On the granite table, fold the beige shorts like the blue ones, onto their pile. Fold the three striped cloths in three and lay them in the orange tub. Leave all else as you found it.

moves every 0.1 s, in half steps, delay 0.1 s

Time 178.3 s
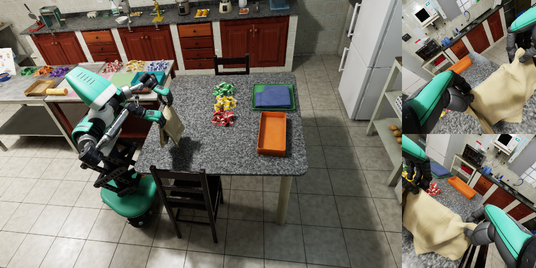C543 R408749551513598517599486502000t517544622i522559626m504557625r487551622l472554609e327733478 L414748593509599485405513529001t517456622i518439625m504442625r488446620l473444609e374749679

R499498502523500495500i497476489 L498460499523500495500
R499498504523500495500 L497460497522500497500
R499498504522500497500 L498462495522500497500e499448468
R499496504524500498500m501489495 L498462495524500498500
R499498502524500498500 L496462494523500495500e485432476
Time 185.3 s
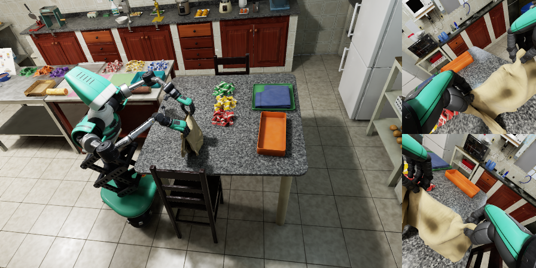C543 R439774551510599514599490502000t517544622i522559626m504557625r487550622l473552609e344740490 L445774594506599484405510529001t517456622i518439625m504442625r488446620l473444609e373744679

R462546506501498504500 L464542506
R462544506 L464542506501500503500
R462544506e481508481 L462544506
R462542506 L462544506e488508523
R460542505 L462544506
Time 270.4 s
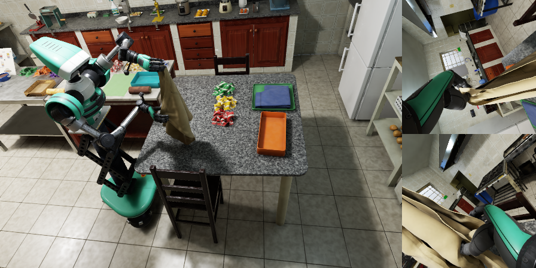C543 R415750577600507497497500400064t515508624i521586625m504587625r487585621l473587609e316765542 L424675581582544537459500591000t510447618i520445625m502437628r487449622l472448609e354663666

Rt500511500i500494500m500496500r500496500l500496500
R500498500t501511499i500493500m500495500r500495500l500495500
Rt501510499i500493500
Rt501510498i500493499m500494499r500494500l500495500
R499498497t500505499i500495499m500494499r500494500l500495500
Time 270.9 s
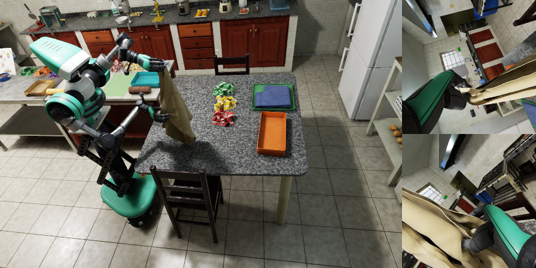C543 R415750577600507497497500400041t516522624i521577625m504581625r487578621l473580609e316765542 L424675581582544537459500591000t510447618i520445625m502437628r487449622l472448609e354663666

Rt500502500i500497500m500496500r500497500l500497500
R499498497t499494501i500502500m500500501r500502500l500502500
Rt499489502i500505501m500503501r500505500l500505500
Rt499490501i500505500r500505500l500505500
hold
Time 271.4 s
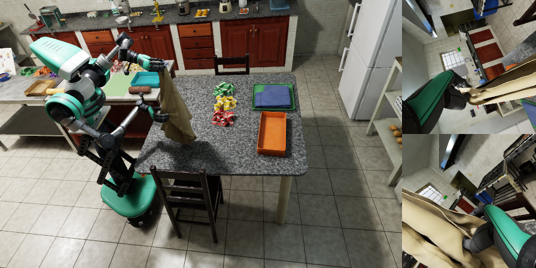C543 R415750576600507497497500400044t515519624i521577625m504578625r487577621l473580609e316765542 L424675581582544537459500591000t510447618i520445625m502437628r487449622l472448609e354663666

Ri500502500
hold
Rt501502500i500499500m500498500r500498500l500499500
R498498499t501507500i500497500r500494500l500494500
Rt501514498i500493499m500496499
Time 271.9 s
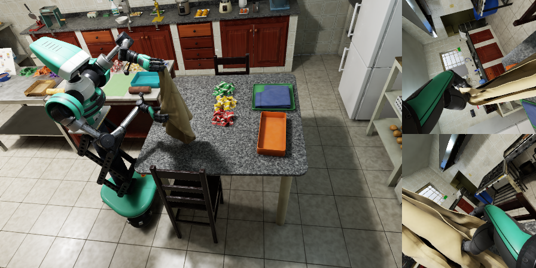C543 R415750576600507496497500400047t515516624i521578625m504578625r487578621l473581609e316765542 L424675581582544537459500591000t510447618i520445625m502437628r487449622l472448609e354663666

Rt501521496i500490499m500495499r500495500l500495500
R500498500i500491499m500494499r500496500l500496500
Rt501508499r500495500l500495500
R499496497t500500501m500496500r500495500l500495500
Rt500496501m500498500r500497500l500497500
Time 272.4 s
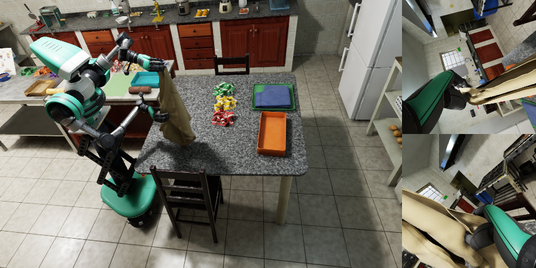C543 R415749576600507496497500400018t516536621i521568624m504571624r487571621l473573609e316765542 L424675581582544537459500591000t510447618i520445625m502437628r487449622l472448609e354663666

Rt499491502i500502501m500500501r500501500l500501500
Rt499491502m500500501r500501500l500501500
R500498500t500496502i500502501m500501501r500497500l500497500
R500496500t501507499i500497499m500498499
Rt501516496i500493498m500496498
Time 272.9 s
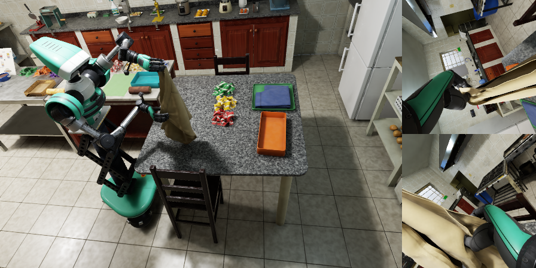C543 R415749576600507496497500400028t515527624i521569625m504570625r487569621l472571609e316766542 L424675581582544537459500591000t510447618i520445625m502437628r487449622l472448609e354663666

Rt501517495i500492498m500495498r500498500l500498500
Rt502522491i500489497m500493498
R500498500t503524488i499486496m500492498r500498500l500498500
R500496500t503520489i499487496m500492498r500498500l500498500
Rt503519490i499486495r500497500l500497500
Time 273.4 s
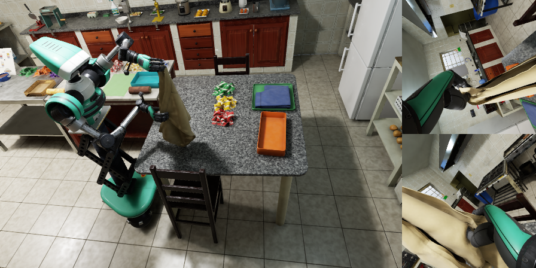C543 R415749576600507496496500400001t516547619i521561623m504563623r487564621l472566609e316765542 L424675581582544537459500591000t510447618i520445625m502437628r487449622l472448609e354663666

Rt503520490i500485495m500492498r500497500l500497500
R500498500t504520489i500484494r500497500l500497500
R500496500t504521489i500483494m500491497
Rm501491497r500498500l500498500
Ri499482494m501491497r500498500
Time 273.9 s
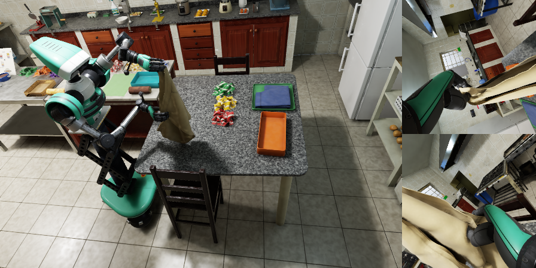C543 R415748576600507496496500400000t517547619i522562624m504562624r487560621l472562609e316765542 L424675581582544537459500591000t510447618i520445625m502437628r487449622l472448609e354663666

R498498499t503522488m501491497r500498500l500498500
Ri498481493m500490497r500498500
Rt503523487l500498500
Ri499480492m500490496r500498500
Rt503524486m501490496
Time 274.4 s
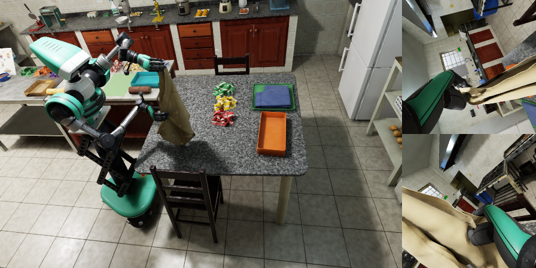C543 R415748576600507496496500400000t516547620i520561625m503561625r487558622l472560609e316765542 L424675581582544537459500591000t510447618i520445625m502437628r487449622l472448609e354663666

Rl500499500
Rr500499500
hold
Rl501499500
Ri497479492m500491496
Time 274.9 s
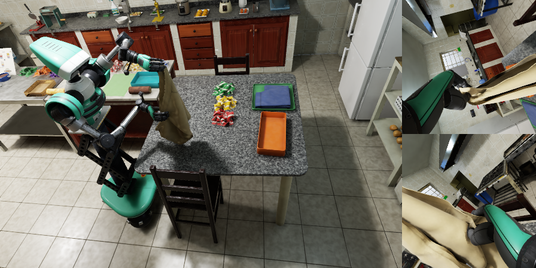C543 R415748576600507496496500400000t517548620i523561625m504559624r487556622l472558609e316765542 L424675581582544537459500591000t510447618i520445625m502437628r487449622l472448609e354663666

hold
Rt503524486r500499500
Rl500499500
Rt503525486i498479491
hold
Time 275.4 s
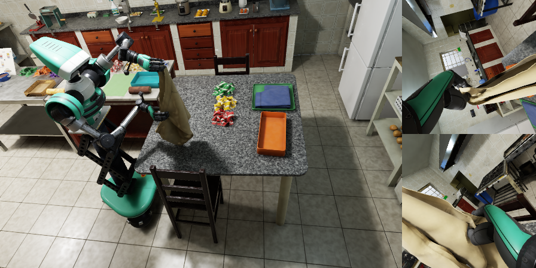C543 R415748576600507496496500400000t517548620i522561625m503558624r487555622l473557609e316765542 L424675581582544537459500591000t510447618i520445625m502437628r487449622l472448609e354663666

hold
Rm501491496r500499500
Ri496478491
hold
hold
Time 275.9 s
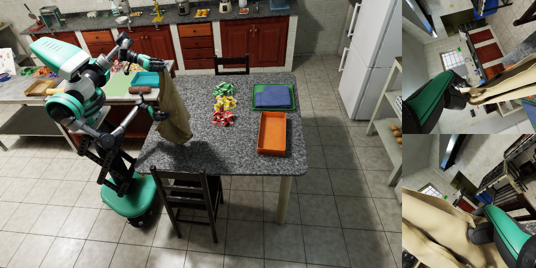C543 R415748576600507496496500400000t517549620i522562626m503557624r487555622l473557609e316765542 L424675581582544537459500591000t510447618i520445625m502437628r487449622l472448609e354663666

hold
Ri499477491
Rt504525485
Rl500499500
hold
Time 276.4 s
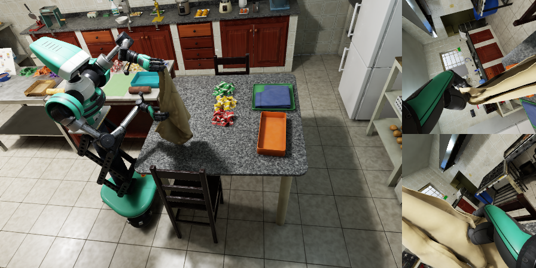C543 R415748576600507496496500400000t516549620i519562626m503557624r487554622l473557609e316765542 L424675581582544537459500591000t510447618i520445625m502437628r487449622l472448609e354663666

hold
hold
hold
hold
hold
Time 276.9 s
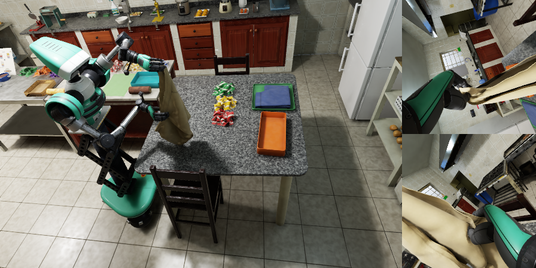C543 R415748576600507496496500400000t516549620i519562626m503557624r487554622l473556609e316765542 L424675581582544537459500591000t510447618i520445625m502437628r487449622l472448609e354663666

hold
hold
hold
hold
hold
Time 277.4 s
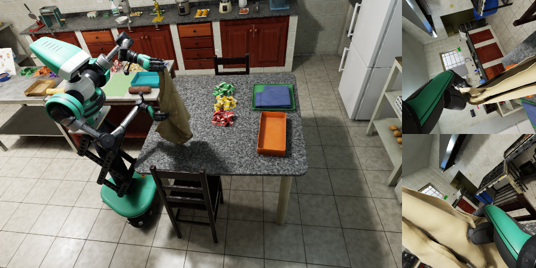C543 R415748576600507496496500400000t516549620i519562626m503557624r487554622l473556609e316765542 L424675581582544537459500591000t510447618i520445625m502437628r487449622l472448609e354663666

hold
hold
hold
hold
hold
R490496492499496502500 L499500504499498502500
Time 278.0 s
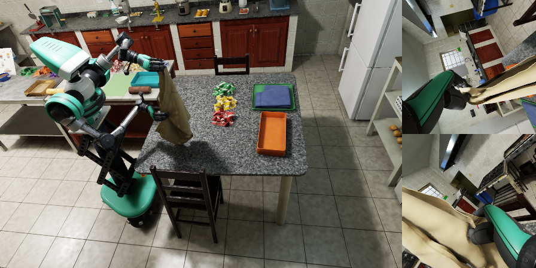C543 R415748576600507496496500400000t516549620i519562626m503557624r487554622l473556609e316765542 L424675581582544537459500591000t510447618i520445625m502437628r487449622l472448609e354663666

R481492483500490506500 L499502510497498503500
R470490472499484510500r500499500 L499506515495496507500
R461486465500480513500 L498508516495494507500
R460484462500478513500 L497508520494494506500e495500513
R468482465500478513500e469502432 L497508520493494508500e494500517
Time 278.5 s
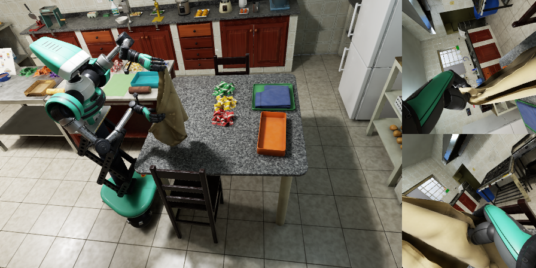C543 R409746570599515509509500400000t516549620i519562626m503557624r487554622l473556609e311768533 L424677584579549538456501590000t510447618i520445625m502437628r487449622l472448609e354664667

R480482467495480513500 L498508523490494509500
R490480469493482514500 L501510522490492509500
R496480471488484517500 L501512522488492509500
R499478472485486518500 L499512521487490508500r500501500
R499478472485488518500 L498510523485490507500
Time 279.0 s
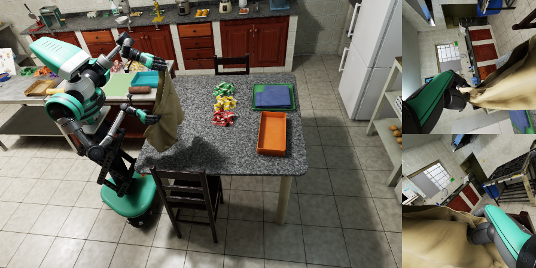C543 R404742563593529523526495403000t516549620i519562626m503557624r487554622l473556609e305767518 L424680589572558537451506587000t510447618i520445625m502437628r487449622l472448609e353665671

R499476472486488516500 L498512523487490508500
R501476475485488518500 L498512525487492508500
R502476475485486518500e518478468 L498512523487492508500
R502476475485486518500e518476468 L500512523485490507500
R502474477483488517500e518476473 L500514523487490508500
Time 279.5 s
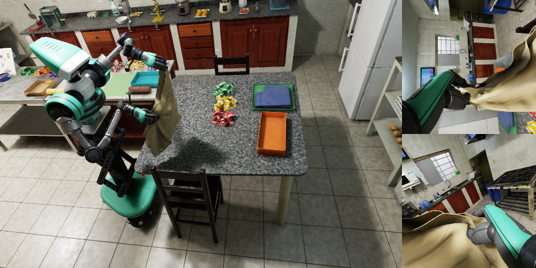C543 R405737556584546528538488408000t516549620i519562626m503557624r487554622l473556609e308763511 L423684595565567535443513581000t510447618i520445625m502437628r487450622l472448609e353668677

R502474477485488518500 L498512523487490508500
R503474480485488518500 L496512522487490508500
R504474482485488518500 L499512521485490507500
R504474482483488517500 L500514519484492509500
R503474484485486518500 L500514519486492510500
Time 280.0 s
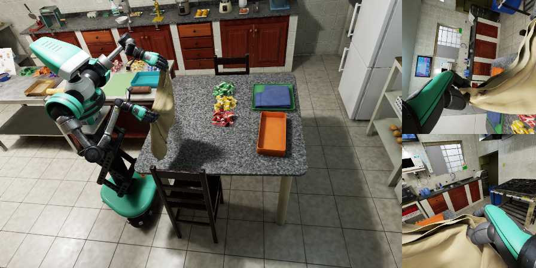C543 R405731551572563529550482415000t516549620i519562626m503557624r487554622l473556609e313757505 L423688600557576531435519574000t510447618i520445625m502437628r487450622l472448609e352671682

R505474485485486518500 L498512516487490508500
R505476487482488515500 L499510515485490505500
R504476489481488510500 L499512515486490504500
R503476491481486506500 L497512514485490501500e491506518
R503476491477486505500 L497512514485490499500
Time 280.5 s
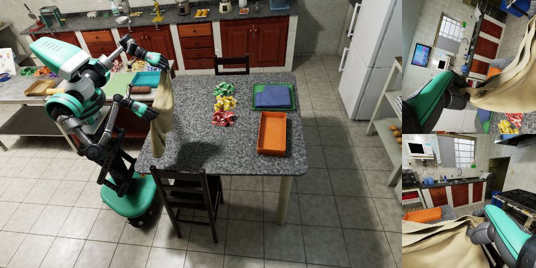C543 R406726547560576526561477425000t516548620i519562626m503557624r487554622l473556609e319750502 L422692604550583525428524565000t510448618i520445625m502438628r487450622l472448609e351674686

R503476491476486502500 L497510514486490497500
R503476492478486503500e511470481 L497512514485488499500
R505476493478486503500 L498512512485488499500
R505476491478486503500 L498512512485490499500
R505476493478486503500 L500512513486490497500
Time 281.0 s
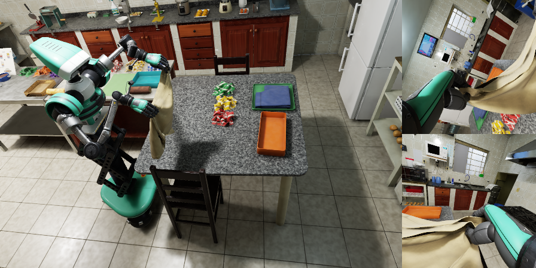C543 R407720545555582516571464439000t516548620i519562626m503557624r487554622l473556609e322743498 L422695607549585519423533554000t510448618i520445625m502438628r487450622l472448609e350677690

R503476492478486503500 L498512512486488497500
R505476493478486503500 L498512512485488499500
R505476493478486503500 L498512512485490499500
R504476495478486503500 L499512510485490499500
R504476495478486503500 L499512510485488499500
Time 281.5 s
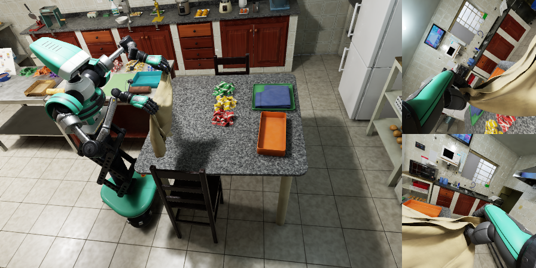C543 R408715543552585506578456456000t516548620i519562626m503557624r487554622l473556609e324737495 L422698610549586512419540542000t510448619i520445625m502438628r487449622l472448609e348680694

R506476496478486503500 L497512509486488497500
R506476496478486503500 L497512508486488497500
R505476498478486503500i501476490 L497512508485490499500
R505476498478486503500 L499510508485490499500
R504476499478486503500 L497510508485490499500
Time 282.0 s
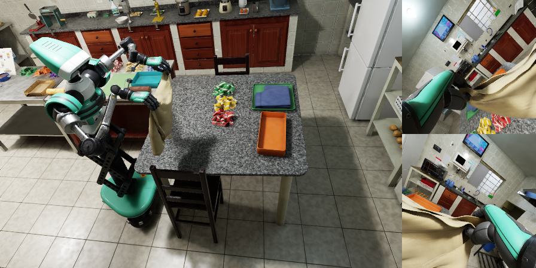C543 R410710541550587496583451474000t517548620i519562626m503556624r487554622l473556609e327731493 L421701612549587507416546529000t510448619i520445625m502438628r487449622l472448609e348683696

R504476499478488503500 L498510506486488497500
R504480499482490502500 L499510504488490498500
R503484499487492502500 L499506502492494499500e496498505
L499502502496496501500
R500496500497498501500 L497500501498498499500
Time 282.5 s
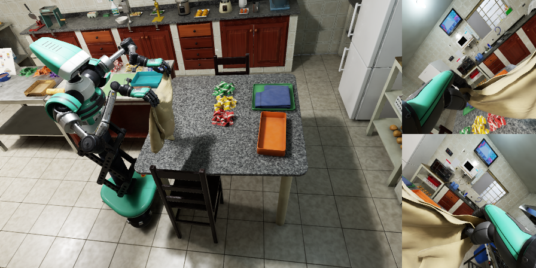C543 R411704541548586485586450492000t517548620i519562626m503556624r487554622l473556609e329726493 L421704613550587501415549517000t510448619i520445625m502438628r487449622l472448609e347685697

L498500499
hold
L500498500
hold
hold
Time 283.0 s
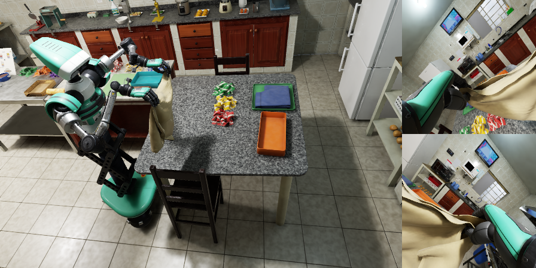C543 R411704541548586485587450492000t517548620i519562626m503556624r487554622l473556609e329726493 L421704613550587501415549516000t510448619i520445625m502438628r487449622l472448609e347685697

hold
hold
hold
hold
hold
hold
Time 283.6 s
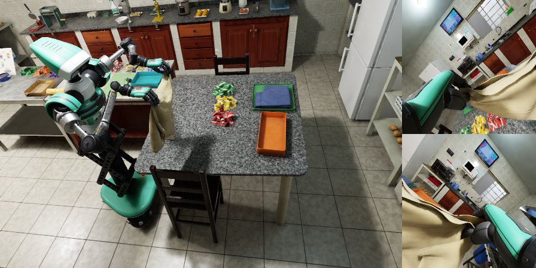C543 R411704541548586485587450492000t517548620i519562626m503556624r487554622l473556609e329726493 L421704613550586501415549516000t510448619i520445625m502438628r487449622l472448609e347685697

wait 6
R498502499504504499500 L500496500504502501500
R498508499511506498500 L501494498508506501500
R498516499518510496500 L499490496511508500500
R499520497523514495500e490518499 L500488494515510501500
R498522499525516496500 L501484492516512502500
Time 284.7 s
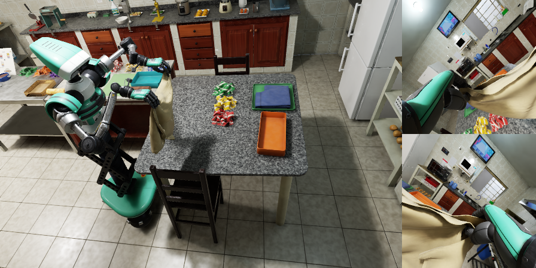C543 R411707541549587491585450483000t517548620i519562626m503556624r487554622l473556609e328728493 L421703612550587504415548523000t510448619i520445625m502438628r487449622l472448609e347684697

R498524499527514497500 L501484492516512502500
R499522502527514497500 L499484491516512502500
R499522502527514497500 L500486489516512502500
R499522504525516496500 L501486490515512501500
R499524504525516496500 L500484487516512502500
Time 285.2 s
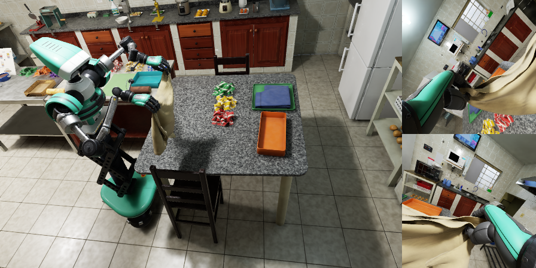C543 R411713541552585505580454461000t517548620i519562626m503556624r487554622l473556609e325734494 L422700610549586511418542539000t510448618i520446625m502437628r487449622l472448609e348681694

R499524504527516497500 L500484487516512502500
R499522504527514497500 L500484487516512502500
R499522504525514496500 L500486487516512502500
R498524506525516496500 L501484485516512502500
R498524506527516497500 L501484485516512502500
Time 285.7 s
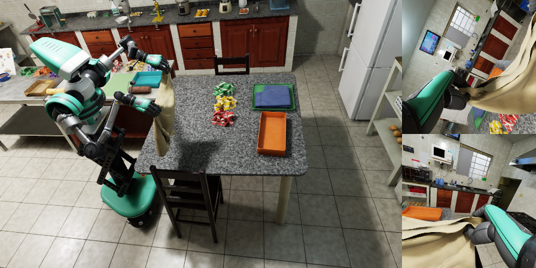C543 R411719543556581517572463441000t517548620i519562626m503556624r487554622l473556609e323741497 L422696607549585518422534553000t510448618i520446625m502437628r487450622l472448609e350678691

R500524506527516497500 L499484485516512502500
R500522506525516496500e489522513 L501484485516510502500
R500524506525514496500e487520512 L501482485515512501500
R499524508524514494500e485524514 L499482485515512499500
R497524508522516491500e484528515 L499484485516512497500
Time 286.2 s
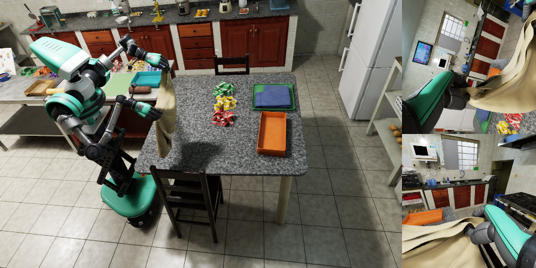C543 R412726545562574527562476425000t517548620i519562626m503557624r487554622l473556609e320748501 L423692603551583525428525565000t510447618i520446625m502437628r487450622l472448609e351674686

R498524512520516486500 L500484483517510493500
R497524514517516483500 L500484481518510492500
R498526516514518479500 L499484480517510489500
R500526517514518479500 L497482478517510489500e500482483
R500526519516518480500 L497482478517510489500e498480482
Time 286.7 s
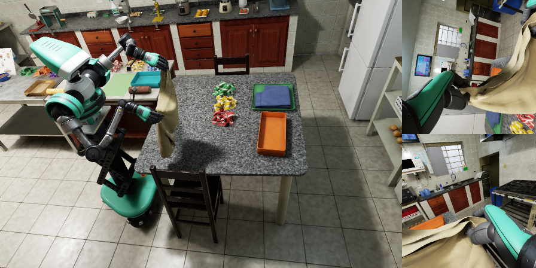C543 R412732548576559528547481413000t517549620i519562626m503557624r487554622l473556609e315755505 L423688599558575532436518575000t510447618i520446625m502438628r487450622l472448609e353671681

R499524521516518480500 L499482478516510491500
R500526523514518479500 L500484477516510491500
R504526525514518479500 L501482475517510489500
R503526527514516479500 L501482475517510489500
R503526529514516479500 L501482475517510489500
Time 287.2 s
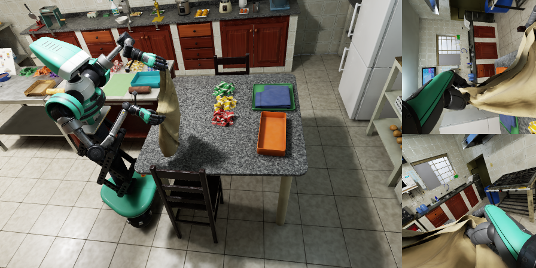C543 R413738554589541522530487405000t517549620i519562626m503557624r487554622l473556609e311762513 L424683593568564536445512582000t510447618i520446625m502437628r487450622l472448609e353667676

R502526530516518480500 L499482472517510489500
R504526531516518478500 L499482472517510489500
R504524531514518479500 L499480472516510491500
R504524531513516481500e505506540 L501480475516508491500
R503520527512514483500e508504532 L500484477513508492500
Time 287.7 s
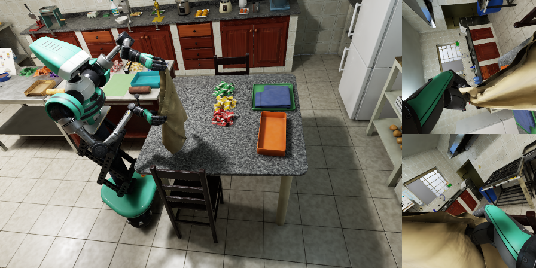C543 R415744562597522512513495401000t517549620i519562626m503557624r487554622l473556609e310767525 L424678586576552539453504588000t510447618i520446625m502437628r487450622l472448609e353665670

R503514520508510488500 L500490483511506493500
R500508511505504493500t502516492i501481493m501494498r500501500l500501500 L499494491
Rt500499500i501490497m501500500r500505500l500505500 L499496497
R498500499500500500500t498482504i501501499m501507501r500511500l501507500
Rt497480504i499502499m501508501r500509500l500507500
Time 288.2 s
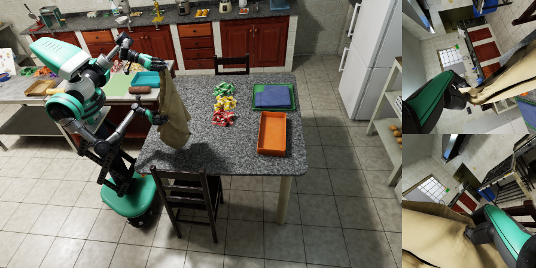C543 R415746565599513507507500400000t518548621i522562626m503557625r487555622l473557609e311768530 L425676583579547539456500590000t510447618i520446625m502437628r487450622l472448609e354663666

Rt497480503i500504500m501508501r500506500l500507500
Rt499491501m500503500
Rt500498500i500501500
Rt501500500i500502500m500501500r500503500l500503500
Rm500501500
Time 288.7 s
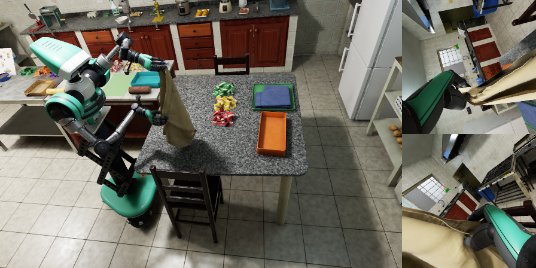C543 R415747565599514507507500400023t514527624i521565625m504565625r487564622l473567609e311768530 L425676583579547539456500590000t509447618i520446625m502437628r487450622l472448609e354663666

Rt501500500
hold
hold
Rt500501500
hold
